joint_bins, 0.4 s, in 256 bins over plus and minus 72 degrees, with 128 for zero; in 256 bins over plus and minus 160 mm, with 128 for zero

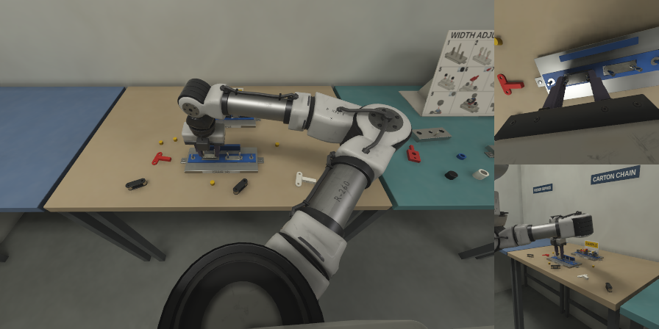R joints 50 99 -86 122 91 -84 -103, 674 93 43, 17 4 -98, -6 -100 -5, 43. Torso joints 574. Camera 246 -5 510, 62 -4 -78, -6 -100 0

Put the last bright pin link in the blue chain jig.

127 127 127 127 127 128 127 77 128
